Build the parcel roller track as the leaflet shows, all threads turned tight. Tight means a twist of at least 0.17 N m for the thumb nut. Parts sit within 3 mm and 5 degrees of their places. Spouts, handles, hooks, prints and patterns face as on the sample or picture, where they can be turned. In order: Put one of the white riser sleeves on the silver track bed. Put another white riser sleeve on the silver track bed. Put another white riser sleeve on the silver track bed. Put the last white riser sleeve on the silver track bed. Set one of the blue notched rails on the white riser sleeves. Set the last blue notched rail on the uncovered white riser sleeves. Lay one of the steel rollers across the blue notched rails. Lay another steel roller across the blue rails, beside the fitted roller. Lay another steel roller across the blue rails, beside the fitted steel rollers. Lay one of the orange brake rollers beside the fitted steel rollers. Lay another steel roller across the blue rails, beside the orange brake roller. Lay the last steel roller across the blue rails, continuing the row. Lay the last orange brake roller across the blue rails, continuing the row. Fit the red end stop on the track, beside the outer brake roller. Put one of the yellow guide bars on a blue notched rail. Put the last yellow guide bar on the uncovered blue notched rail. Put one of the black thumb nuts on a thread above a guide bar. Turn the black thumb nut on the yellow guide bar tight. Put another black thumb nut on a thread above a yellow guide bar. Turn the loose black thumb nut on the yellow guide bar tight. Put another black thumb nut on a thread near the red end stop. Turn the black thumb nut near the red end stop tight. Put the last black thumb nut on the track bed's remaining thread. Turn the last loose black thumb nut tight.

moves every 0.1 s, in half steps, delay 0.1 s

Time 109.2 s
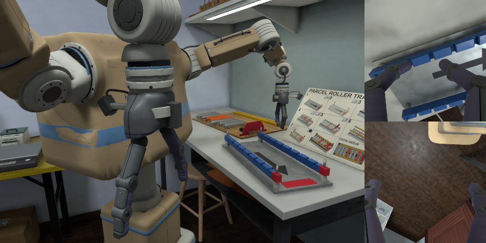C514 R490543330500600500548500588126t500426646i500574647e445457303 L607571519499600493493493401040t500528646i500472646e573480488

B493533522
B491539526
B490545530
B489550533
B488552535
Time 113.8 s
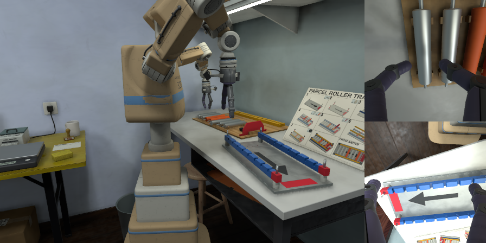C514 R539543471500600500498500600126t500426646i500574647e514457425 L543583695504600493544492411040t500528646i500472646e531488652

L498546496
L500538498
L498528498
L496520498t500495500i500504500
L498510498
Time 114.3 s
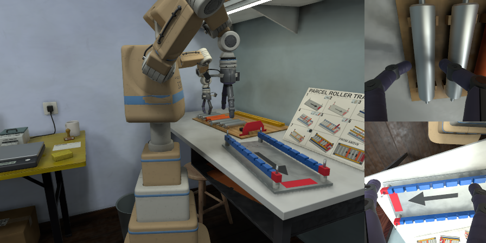C514 R539543471500600500498500600126t500426646i500574647e514457424 L543595695503600493544492411040t500528646i500472646e532496654

L500506498
Lt500495500i500504500
Lt500501500i500504500
Lt500501500
Li500504501
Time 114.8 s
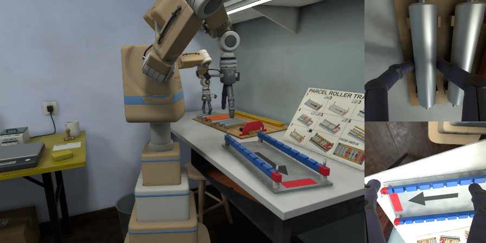C514 R539543471500600500498500600126t500426646i500574647e514457424 L543597695503600493545492411030t500524646i500478646e532498654

Lt500496499i500503499
L498496496t500488496i500514495
Lt500481494i500523490
Lt500480493i500527488
L498494498t500481493i500528488
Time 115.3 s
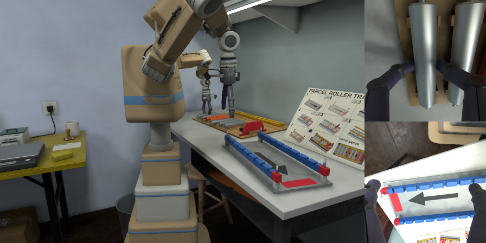C514 R539543471500600500498500600126t500426646i500574647e514457424 L543597695503600493544492411026t500522645i500480646e532498654

L498482498
L498466498
L498444498
L497428494
L502412482502496500500e505434471
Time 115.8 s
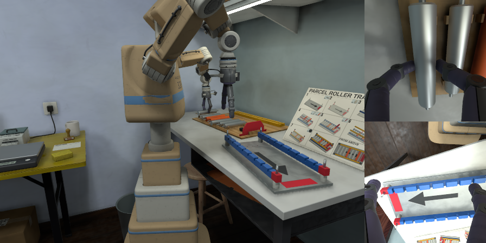C514 R539543471500600500498500600126t500426646i500574647e514457424 L543589695503600493545492411025t500521645i500480646e532493653

L507410467502492500500
L513424443502486502500
L519446422502482504500
L524470406502478504500
L527488397502476502500
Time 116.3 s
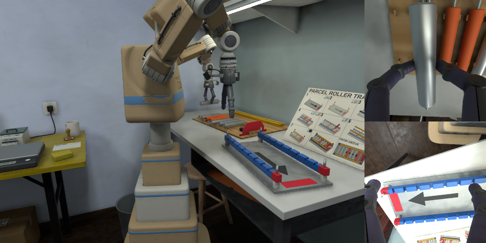C514 R539543471500600500498500600126t500426646i500574647e514457425 L547571681503600496555495416025t500521645i500480646e537477638

L527496393502474502500
L526496391502472504500e511484401
L527496393500474504500
L525496397500476504500
L524498408500478502500
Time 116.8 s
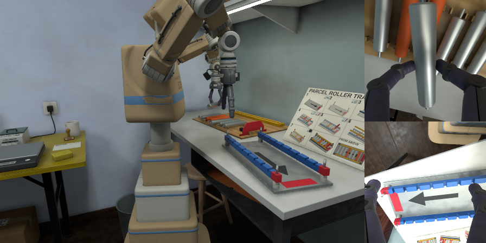C514 R539543471500600500498500600126t500426646i500574647e514456425 L554570652501600499573498432025t500521645i500480646e541473610

L519498424500480502500
L513496445500486502500
L507496465500492500500
L503498484500496500500
hold
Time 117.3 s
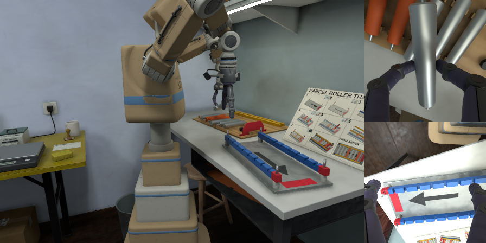C514 R539543471500600500498500600126t500426646i500574647e514456425 L559570636500600500582500443025t500521645i500480646e539472594

hold
hold
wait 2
L498498502
L498498504
hold
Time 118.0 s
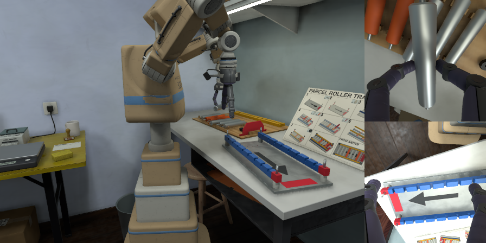C514 R539543471500600500498500600126t500426646i500574647e514456424 L559571636500600500582500443025t500521645i500480646e539472593

hold
hold
Le497488510
Le492474519
Le488470523
Le490474521
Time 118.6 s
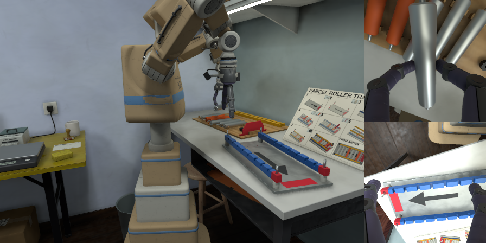C514 R539543471500600500498500600126t500426646i500574647e514456424 L559571637500600500582500443025t500521645i500480646e539470596

hold
hold
hold
hold
B500500499
B498499493
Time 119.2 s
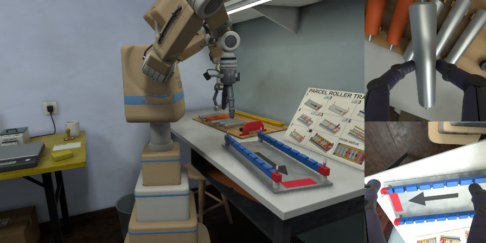C514 R539543471500600500498500600126t500426646i500574647e514456424 L559571637500600500582500443025t500521645i500480646e537466598

B496496482
B494493469
B493491459
B491490450
B489488441
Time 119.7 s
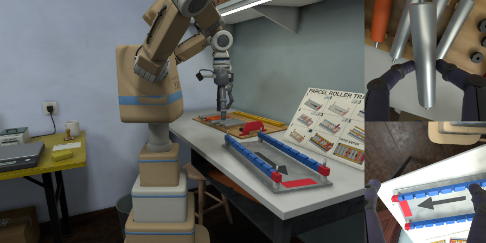C514 R531543463500600500506500600126t500426646i500574647e501456418 L565571626500600500577500436025t500521645i500480646e540466589

B487486433
B485484426
B484484422
B485484421
B485484422
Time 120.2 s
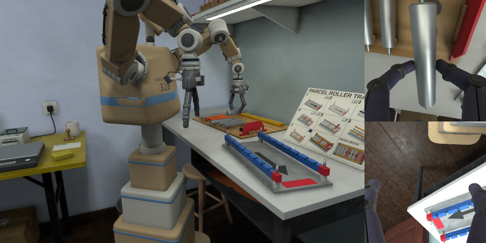C514 R502543442500600500531500595126t500426646i500574647e463456407 L576571592499600500558500419025t500521645i500480646e543466563

B485484424
B486485428
B487486432
L498496502 B488488441
B490489449
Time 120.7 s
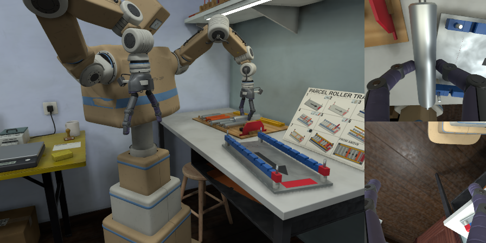C514 R466543429500600500556500583126t500426646i500574647e419456406 L579571553500600500534501406025t500521645i500480646e539466534

B492491460
B494494470
B497497482
B499498492
hold
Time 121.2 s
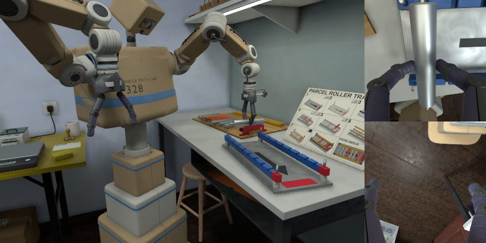C514 R448543427500600500567500574126t500426646i500574647e397456411 L576570534500600500521501402025t500521645i500480646e534466521

hold
hold
L496508504
L496520504500500498500
L494538505
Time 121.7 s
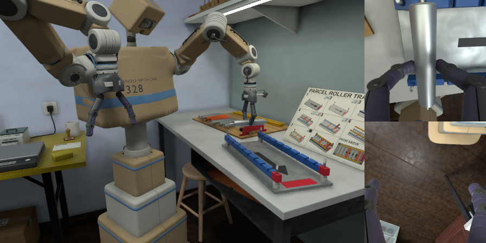C514 R447543427500600500567500574126t500426646i500574647e397456411 L576571533500600500520500402025t500521645i500480646e534467520

L494548503500500498500
L496548502
L498542502
L498532502
L498522502
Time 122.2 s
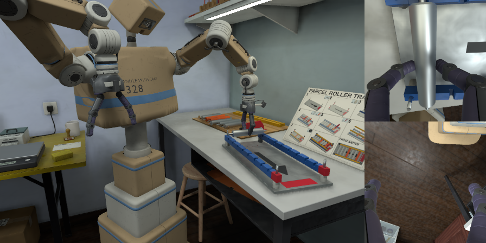C514 R447543427500600500567500574126t500426646i500574647e397456411 L575584534501600500520500402025t500521645i500480646e537475518

L498516502
L500514502t500486495i500522491
L500510502t500495499i500508498
L498504502t500501500i500499500
L498500502t500503500i500497500
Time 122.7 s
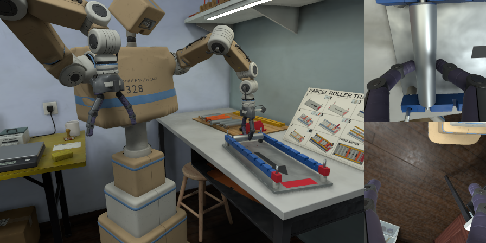C514 R447543427500600500567500574126t500426646i500574647e397456411 L575589534501600500520500402026t500522646i500480646e539480517

Lt500503500i500496500
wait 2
Lt500501500i500498500
Lt500501500
L498498500t500501500
hold
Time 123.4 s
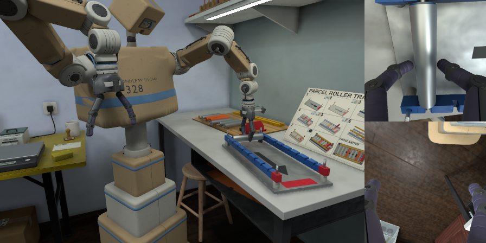C514 R447543427500600500567500574126t500426646i500574647e397456411 L575590534501600500520500402036t500526646i500474646e539480517

L498496500
hold
hold
hold
L498486502
L500470502
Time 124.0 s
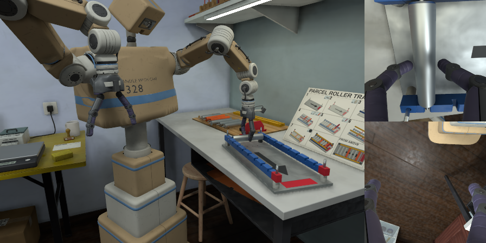C514 R447543427500600500567500574126t500426646i500574647e397456411 L575589533501600500520500402036t500526646i500474646e539480517

L505448506498504500500e493462513
L513434513498510500500t500502500i500498500e496454520
L528434526498518500500e509462529
L543444534498526500500e523474538
L556462543496534500500
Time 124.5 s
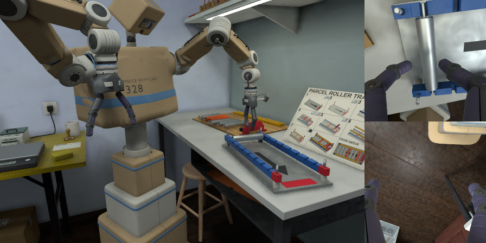C514 R447543427500600500567500574126t500426646i500574647e397456411 L579575537501600499511499401039t500528646i500473646e538471521

L560480545494538501500
L560492547496538500500
L558496545496536500500
L554498543496534502500
L552498542496534500500
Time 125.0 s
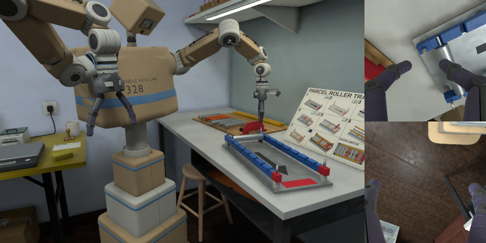C514 R447543427500600500567500574126t500426646i500574647e397457411 L595571548499600495477495403040t500528646i500472646e550471534

L541498534496526500500
L526496522498518500500
L511496511
hold
hold
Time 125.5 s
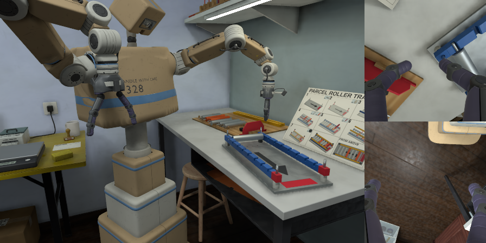C514 R448543427500600500567500574126t500426646i500574647e397457411 L604571555497600493460493409040t500528646i500472646e558476545

hold
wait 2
L498498498
hold
hold
L496496500
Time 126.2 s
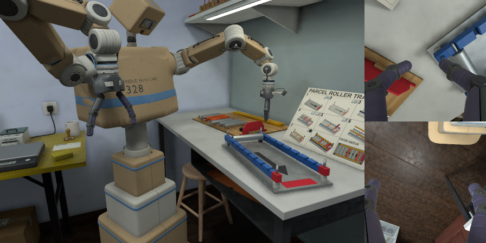C514 R448543427500600500567500574126t500426646i500574647e397456411 L604571554497600493460493409040t500528646i500472646e558476544

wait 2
B500500502
B501502509
B503504520
B505506530
B507508540
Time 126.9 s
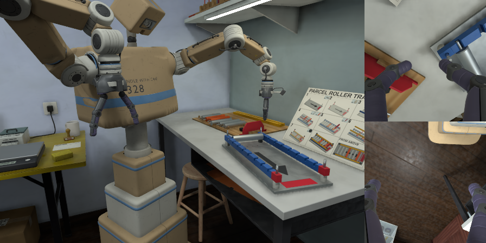C514 R451543427500600500565500576126t500426646i500574647e401457410 L603571559497600493463493407040t500528646i500472646e558476548

B508510549
B509512558
B510513566
B511515572
B512516576
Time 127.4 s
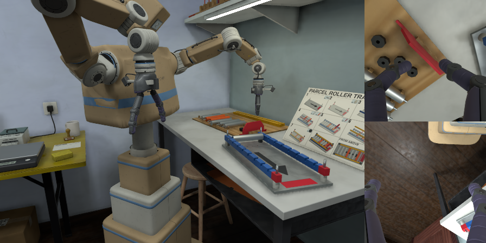C514 R477543432500600500549500587126t500426646i500574647e431456405 L601571591499600493481493402040t500528646i500472646e558476571

B512516577
B513516580
B513517580
B512517580
B511515575
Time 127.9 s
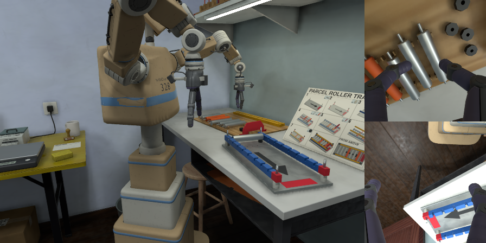C514 R513543448500600500522500598126t500426646i500574647e477456409 L585571636501600493511493401040t500528646i500472646e550476605

B511514571
B510514565
B509512558
B508510550
B507508541
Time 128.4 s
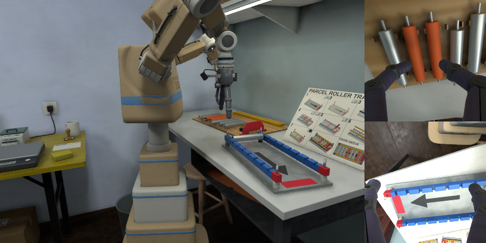C514 R539543471500600500496500600126t500426646i500574647e514456424 L561571671503600493536492407040t500528646i500472646e535476632

B505507532
B503504522
B502502510
hold
hold
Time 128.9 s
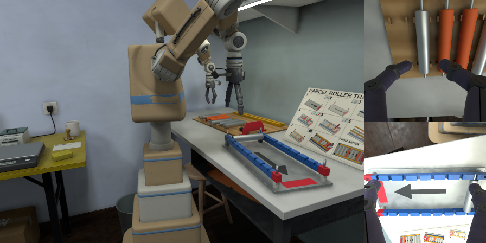C514 R547543482500600500486500599126t500426646i500574647e527456432 L548571683503600493545492411040t500528646i500472646e527476642

hold
hold
L498506498
L498516498
L498528498
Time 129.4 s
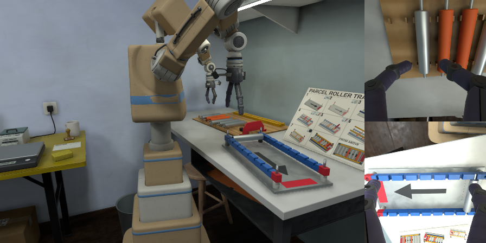C514 R547543482500600500486500599126t500426646i500574647e527456432 L549572683503600493545493411040t500528646i500472646e527476642

L498534498
L498530500
L496520500
L498508498
L498502496
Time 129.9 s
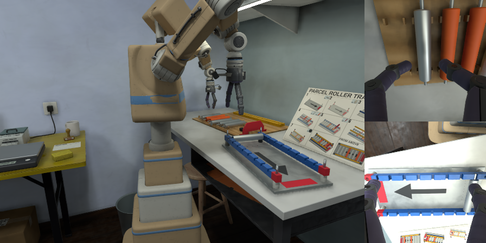C514 R547543482500600500486500599126t500426646i500574647e527456432 L549580683503600493545493411040t500528646i500472646e529482643

hold
L498498498
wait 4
L496496500
hold
hold
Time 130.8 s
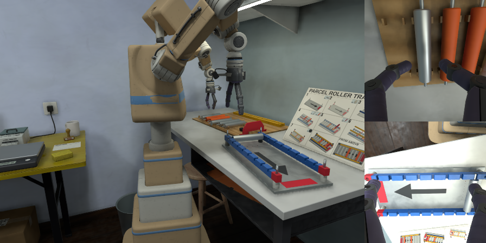C514 R547543482500600500486500599126t500426646i500574647e527456432 L548581683503600493545493411040t500528646i500472646e529482643

hold
L496506498
L496520498
L498536498498502498500
L498546496
L498546498
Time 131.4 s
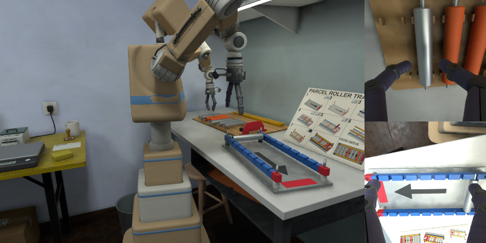C514 R547543482500600500486500599126t500426646i500574647e527456432 L548585683503600493545492411040t500528646i500472646e529486644

L498540498
L498530498
L498520498t500495500i500505500
L498512498
L498508498t500495500
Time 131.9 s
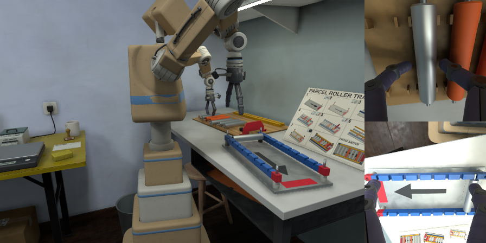C514 R547543482500600500486500599126t500426646i500574647e527456432 L548596683504600492544491411038t500527646i500473646e530493646

Lt500501500i500505500
Lt500501500i500505500
hold
Lt500499500i500501500
Lt500492498i500510497
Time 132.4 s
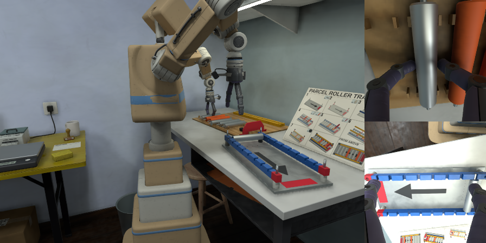C514 R547543482500600500486500599126t500426646i500574647e527456432 L548597683504600492544492411030t500526646i500479647e530494646

Lt500484495i500521492
L498494498t500480492i500528487
L498484498
L498466498t500480493i500528487
L498444498t500481493
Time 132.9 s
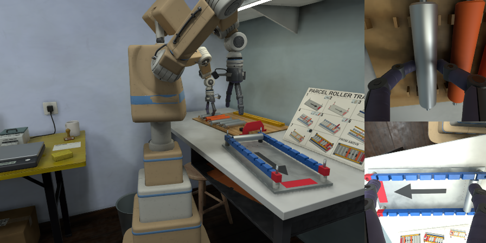C514 R547543482500600500486500599126t500426646i500574647e527456432 L548595683504600492544492411025t500522645i500481646e530494646

L499424494500498500500
L503412484502494502500
L505410467504488504500
L509426447506478503500
L514448428507470505500
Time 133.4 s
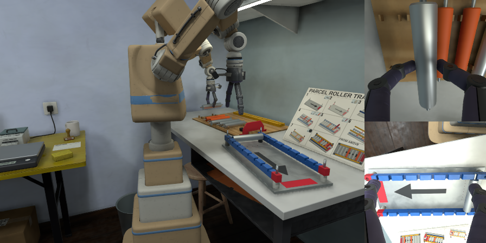C514 R547543482500600500486500599126t500426646i500574647e527456432 L549575678503600495550494414025t500522645i500481646e530480638

L519470418509466507500
L519486416509464507500e508482415
L519494416507464509500e503488423
L519496416507464509500e502494428
L517498422507466507500e499496440
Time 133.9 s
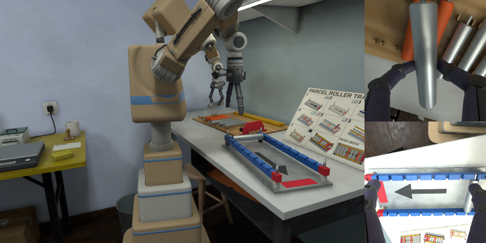C514 R547543481500600500486500599126t500426646i500574647e527457432 L555571657497600503575504434025t500522645i500481646e533472615

L514498430505470508500
L511496447503476506500
L507496465502484504500
L502496482500492502500
hold
